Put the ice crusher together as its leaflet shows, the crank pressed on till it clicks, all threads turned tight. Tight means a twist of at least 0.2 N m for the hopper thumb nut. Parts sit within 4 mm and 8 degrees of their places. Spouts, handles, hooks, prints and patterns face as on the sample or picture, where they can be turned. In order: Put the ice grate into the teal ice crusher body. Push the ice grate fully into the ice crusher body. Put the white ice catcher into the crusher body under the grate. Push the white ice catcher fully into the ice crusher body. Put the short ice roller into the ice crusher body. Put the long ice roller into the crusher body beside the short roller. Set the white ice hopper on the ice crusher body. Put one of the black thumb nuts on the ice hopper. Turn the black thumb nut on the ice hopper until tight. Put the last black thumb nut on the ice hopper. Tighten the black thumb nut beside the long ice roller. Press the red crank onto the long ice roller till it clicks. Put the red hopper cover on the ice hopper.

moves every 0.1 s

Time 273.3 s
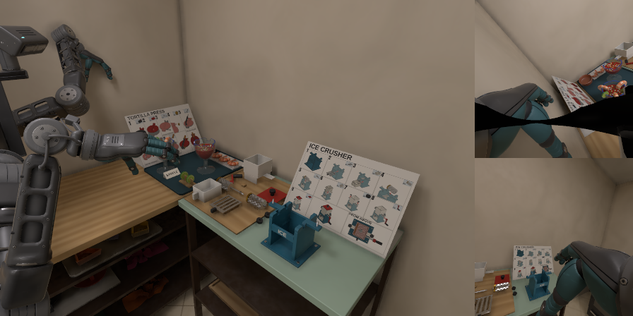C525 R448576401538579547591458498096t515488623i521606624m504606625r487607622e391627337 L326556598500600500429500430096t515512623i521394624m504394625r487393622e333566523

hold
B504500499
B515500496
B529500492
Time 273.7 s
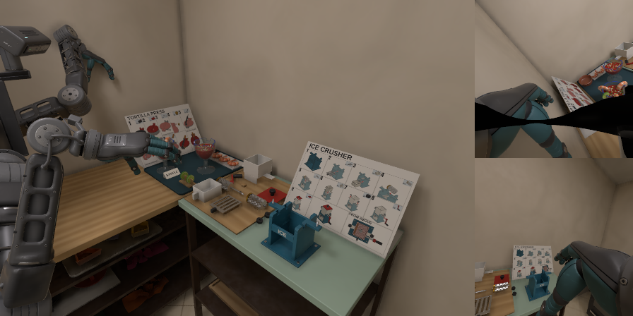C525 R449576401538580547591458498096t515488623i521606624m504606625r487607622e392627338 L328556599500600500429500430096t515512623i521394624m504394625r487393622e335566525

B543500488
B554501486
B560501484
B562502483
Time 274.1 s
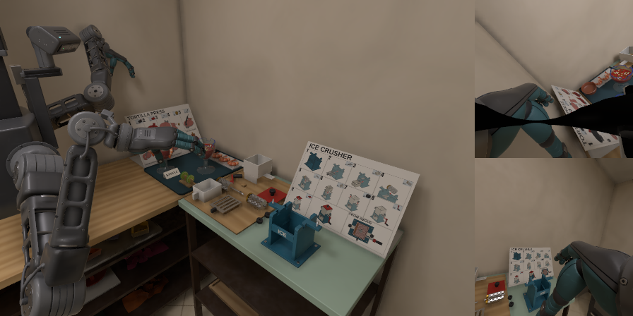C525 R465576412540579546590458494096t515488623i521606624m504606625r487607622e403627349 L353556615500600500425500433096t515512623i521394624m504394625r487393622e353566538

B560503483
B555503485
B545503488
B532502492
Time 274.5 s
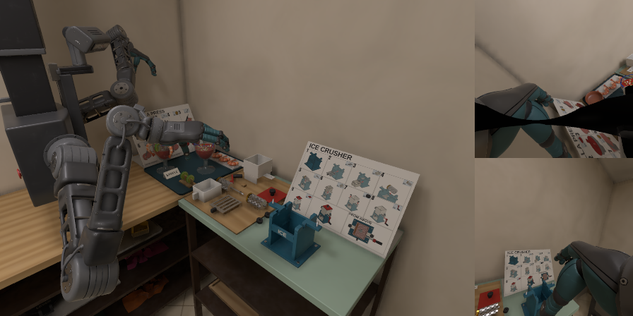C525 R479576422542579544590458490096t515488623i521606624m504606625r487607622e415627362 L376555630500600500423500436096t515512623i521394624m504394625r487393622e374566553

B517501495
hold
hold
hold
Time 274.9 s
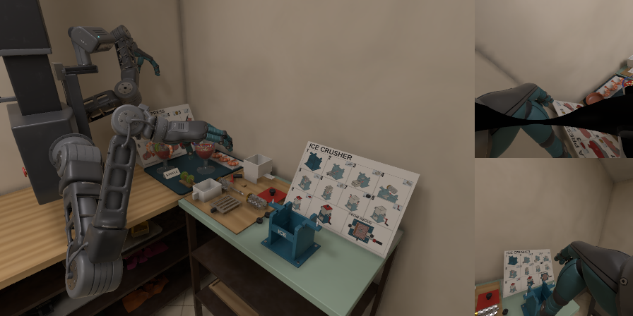C525 R480576422542580544590458490096t515488623i521606624m504606625r487607622e417627364 L378556631500600500422500437096t515512623i521394624m504394625r487393622e377566555

hold
hold
hold
hold
R500499500 L500499500
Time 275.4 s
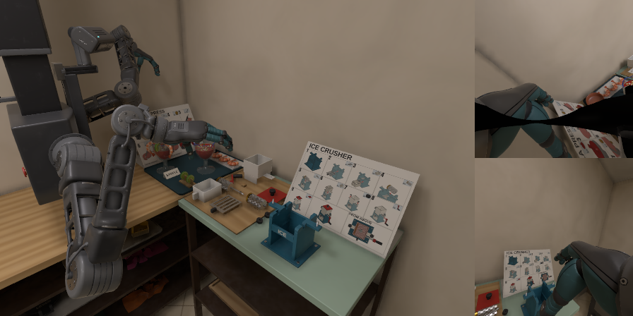C525 R480576422542579544590458490096t515488623i521606624m504606625r487607622e417627364 L378556631500600500422500437096t515512623i521394624m504394625r487393622e377566555

R500496500e500496500 L500496500e500496500
R500492500e500492500 L500492500e500492500
R500488500e499488500 L500487500e500487500
R500484500e499484500 L500484500e500484500
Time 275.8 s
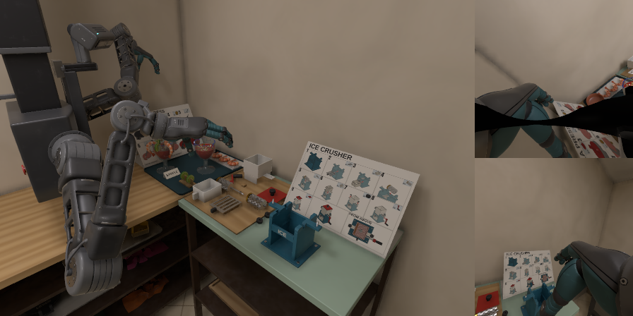C525 R480573422542579544590458490096t515488623i521606624m504606625r487607622e417624364 L378553631500600500422500437096t515512623i521394624m504394625r487393622e377563555

R500480500e500480500 L500480500e500480500
R500476500e502476500 L500477500e499477500
R500473500e505473499 L500473500e498475501
R500476500e503477500 L500476500e499478501
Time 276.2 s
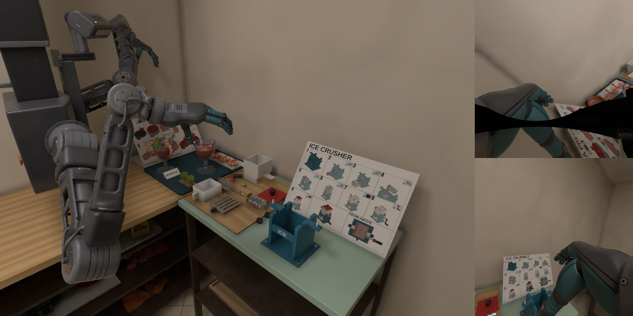C525 R480563422542579544590458489096t515488623i521606624m504606625r487607622e418615364 L378543631500600500422500437096t515512623i521394624m504394625r487393622e377553556

R500479500e501479500 L500479500e500479501
R500480500e500480500 L500480500e500480500
R500480500e500480500 L500480500e500480500
R500481500e499481500 L500481500e501481500
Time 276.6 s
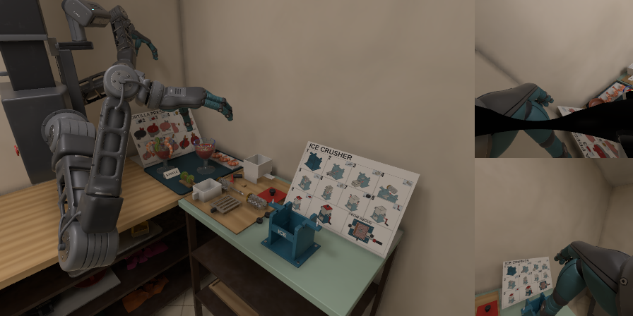C525 R480554422542579544590458490096t515488623i521606624m504606625r487607622e418606364 L378534631500600500422500437096t515512623i521394624m504394625r487393622e377545556

R500480501e499480500 L500480500e500480500
R500478501e500478500 L500478500e500478500
R500479500e499479500 L500479500e500478500
R500479500e500479500 L500478500e500478500
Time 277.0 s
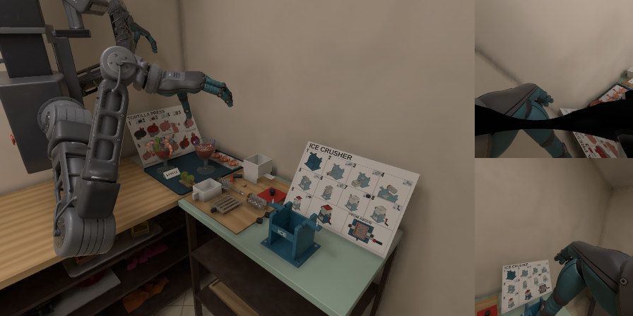C525 R480545422542579544590458490096t515488623i521606624m504606625r487607622e418597364 L378525631500600500422500437096t515512623i521394624m504394625r487393622e377536556

R500479500e500479500 L500479500e500479500
R500479500e500479500 L500479500e500479500
R500480500e499480500 L500481500e500480500
R500480500e499480500 L500480500e500480500
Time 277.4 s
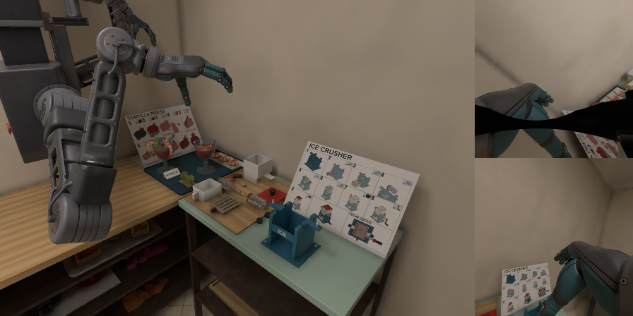C525 R480537422542579544590458490096t515488623i521606624m504606625r487607622e418588364 L378516631500600500422500437096t515512623i521394624m504394625r487393622e377527556

R500478500e500479500 L500478500e500478500
R500478500e501478500 L500477500e500478500
R500479500e500479500 L500479500e500479500
R500480500e499480500 L500481500e500480500
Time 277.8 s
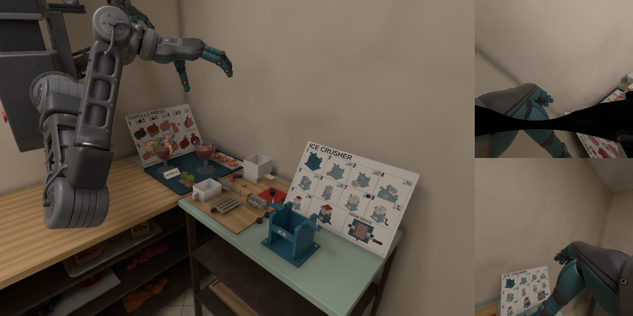C525 R480529422542579544590458490096t515488623i521606624m504606625r487607622e418579364 L378508631500600500422500437096t515512623i521394624m504394625r487393622e377518556

R500480500e499480500 L500480500e500480500
R500479500e500479500 L500479500e500479500
R500479500e500479500 L500479500e500479500
R500479500e500480500 L500480500e500479500
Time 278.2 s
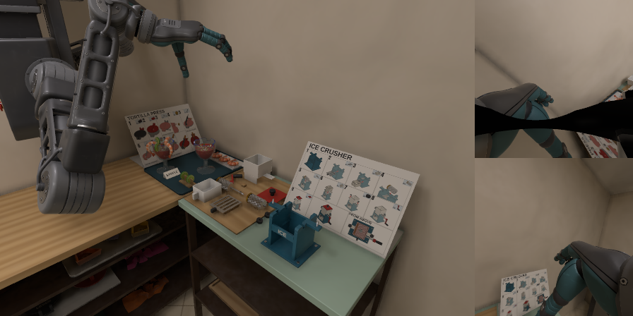C525 R480520422542579544590458490096t515488623i521606624m504606625r487607622e418570364 L378500631500600500422500437096t515512623i521394624m504394625r487393622e377510556

R500479500e500480500 L500479500e500479500
R500479500e500480500 L500479500e500479500
R500479500e500479500 L500479500e500479500
R500479500e500479500 L500479500e500479500
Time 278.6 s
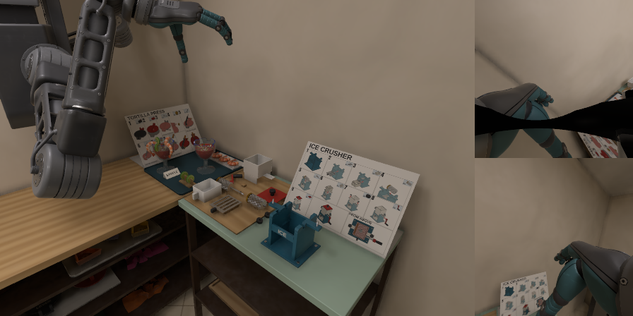C525 R480510422542579544590458490096t515488623i521606624m504606625r487607622e418562364 L378490631500600500422500437096t515512623i521394624m504394625r487393622e377501556

R500480500e499480500 L500480500e500479500
R500482500e498482501 L500482500e501481499
R500486500e495485501 L500486500e502483499
R500490500e496489501 L500490500e501488499
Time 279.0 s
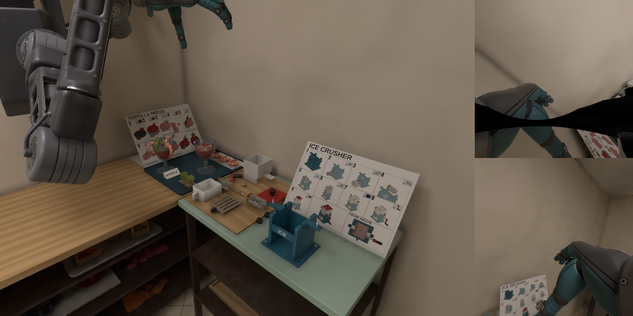C525 R480503422542579544590458490096t515488623i521606624m504606625r487607622e417554364 L378482631500600500422500437096t515512623i521394624m504394625r487393622e377493555

R500494500e499494500 L500494500
hold
hold
hold
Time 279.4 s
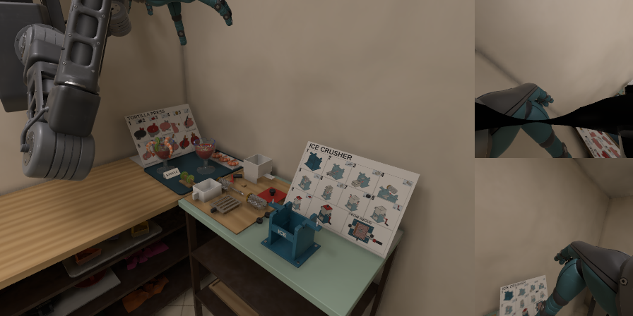C525 R480501422542579544590458490096t515488623i521606624m504606625r487607622e417553364 L378481631500600500422500437096t515512623i521394624m504394625r487393622e377491555

hold
R500500500
hold
R501502502501500501500
R503504504502500502500
R504506506502500503500e504502503
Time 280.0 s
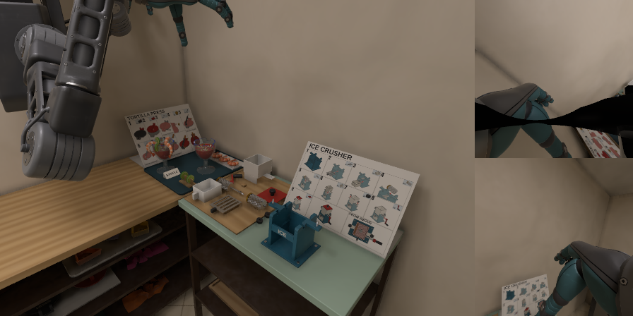C525 R480502423541579545591459489096t515488623i521606624m504606625r487607622e417553365 L378481631500600500422500437096t515512623i521394624m504394625r487393622e377491555

R505507507503499504500e506503505
R506508509504499505500e507503506
R507511511504499506500e507502507
R507513514504500507500e508503507
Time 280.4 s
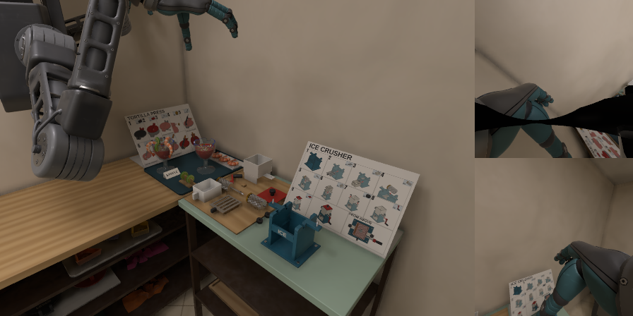C525 R482506427535580549593466488096t515488623i521606624m504606625r487607622e419554367 L378481631500600500422500437096t515512623i521394624m504394625r487393622e377491555

R508514516505500508500e509503507
R508515518505500509500e510503508
R508517520505499509500e509504509
R508518522505499510500e510504510
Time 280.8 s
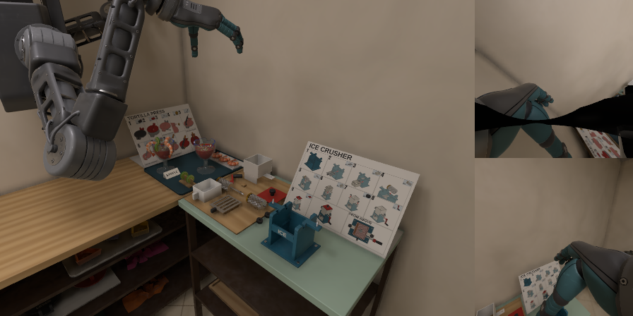C525 R486513436523580556597481487096t515488623i521606624m504606625r487607622e423556370 L378481631500600500422500437096t515512623i521394624m504394625r487393622e377491555

R508520524505500511500e512504511
R507521527504500511500e513504513
R506522529503500511500e513504513
R505523531503500512500e513503514
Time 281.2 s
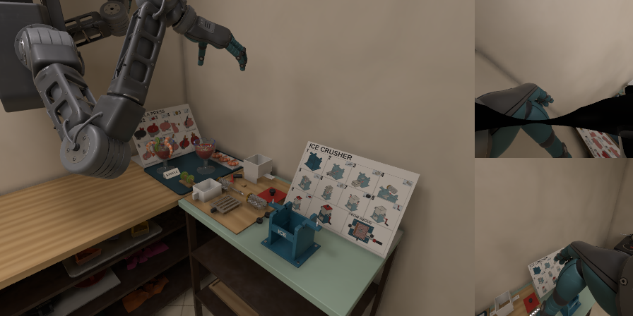C525 R488522448510579560599498486096t515488623i521606624m504606625r487607622e428557375 L378481631500600500422500437096t515512623i521394624m504394625r487393622e377491555

R504524532503500512500e513502514
R501525534502501513500e514502515
R500526535501501513500e515501516
R499526535500501512500e514501516
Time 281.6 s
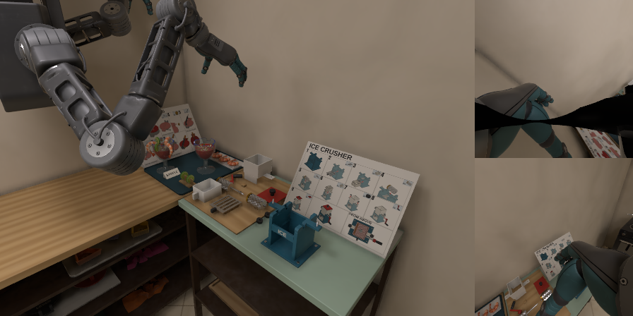C525 R488533463496578562598517486096t515488623i521606624m504606625r487607622e434558381 L378481631500600500422500437096t515512623i521394624m504394625r487393622e377491555

R497527536499502511500e514500516
R495527535498503511500e515499517
R493528535496503511500e515498517
R492529533495503510500
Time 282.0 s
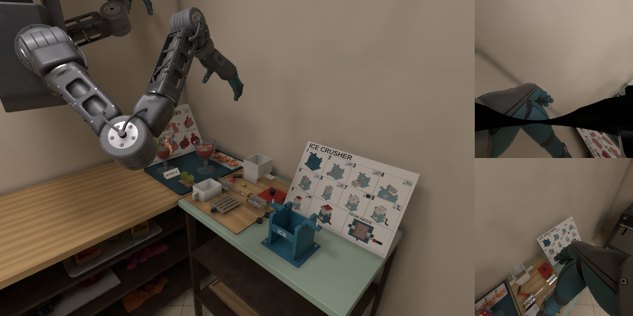C525 R485545478485579559593531481096t515488623i521606624m504606625r487607622e440558388 L378481631500600500422500437096t515512623i521394624m504394625r487393622e377491555

R490529532495503509500
R489530530494504508500e513496516
R489530527493504507500e513493515
R490529523492505505500e513493514
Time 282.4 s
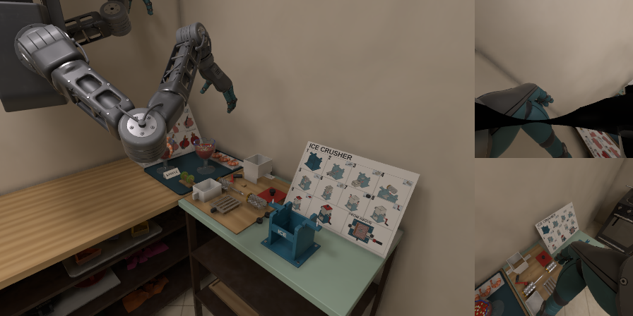C525 R480557489480583552588539473096t515488623i521606624m504606625r487607622e446556395 L378481631500600500422500437096t515512623i521394624m504394625r487393622e377491555

R489530521491505504500e512493515
R489530518491505503500e511493515
R490529515491505502500e510492514
R491529511490506501500e511491513
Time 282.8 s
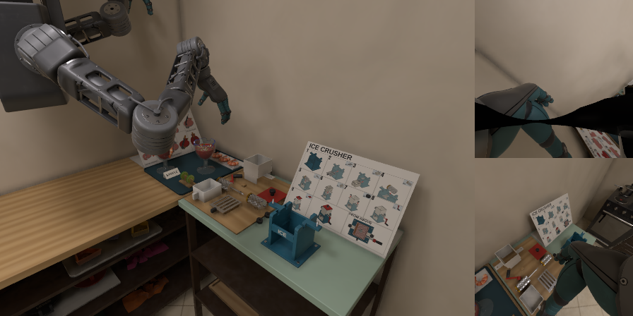C525 R476568496480588544585538463096t515488623i521606624m504606625r487607622e450553402 L378481631500600500422500437096t515512623i521394624m504394625r487393622e377491555

R492527508490506499500e510490512
R493526505490506498500e509490511
R495525502490506497500e509489511
R497524499490507497500e508491510
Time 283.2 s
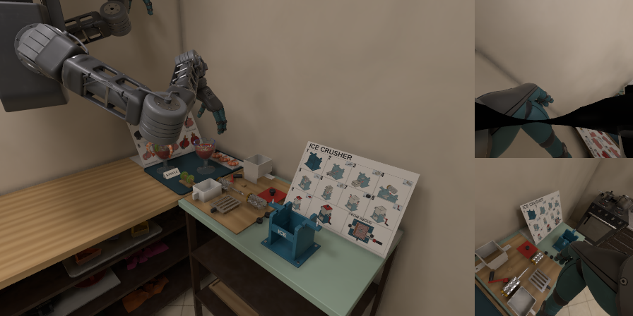C525 R473581498487594530581528449096t515488623i521606624m504606625r487607622e454549406 L378481631500600500422500437096t515512623i521394624m504394625r487393622e377491555

R499523496491506496500e507491509
R499521495492506495500e506491507
R501519493492506494500e506491507
R502517492492505494500e505492507
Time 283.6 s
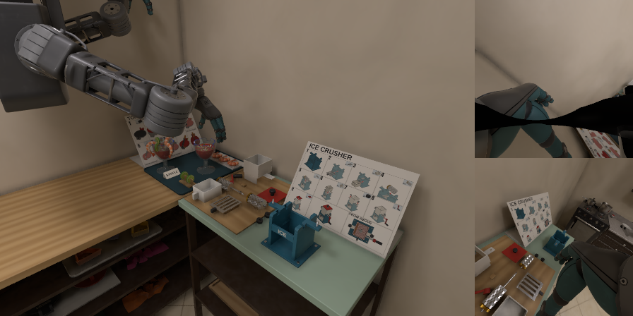C525 R474590495496598519578515439096t515488623i521606624m504606625r487607622e457545410 L378481631500600500422500437096t515512623i521394624m504394625r487393622e377491555

R503515491492505494500e505491506
R503513491493505494500e505491505
R504511491494504494500e504492505
R504510491495504495500e503494503
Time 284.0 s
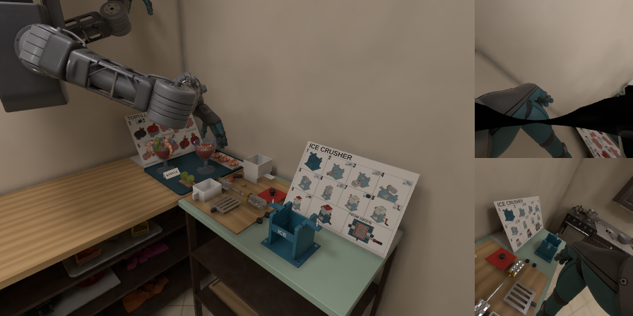C525 R475595491506599510575502433096t515488623i521606624m504606625r487607622e459542412 L378481631500600500422500437096t515512623i521394624m504394625r487393622e377491555

R504508491496503495500e503493503
R504507492496503495500e503494503
R504505493496502496500e502495503
R504504494497502497500e501497502
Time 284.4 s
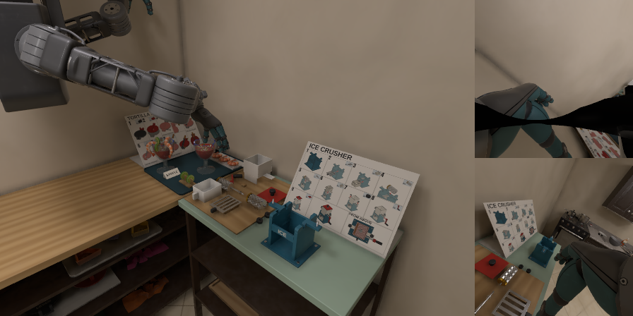C525 R477597487513599504572493431096t515488623i521606624m504606625r487607622e460539413 L378481631500600500422500437096t515512623i521394624m504394625r487393622e377491555

R503504495498502498500e501497501
R502503496499501498500e501498501
hold
hold
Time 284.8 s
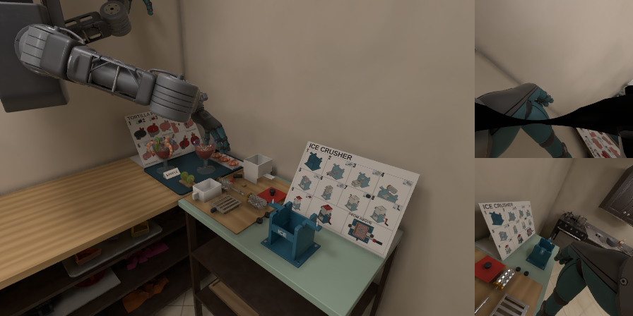C525 R478598486515599502571491430096t515488623i521606624m504606625r487607622e460538413 L378481631500600500422500437096t515512623i521394624m504394625r487393622e377491555

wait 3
Rr500499500
Ri501500500m501500500r500480501
Ri502500500m502500500r501448487
Rr502437457
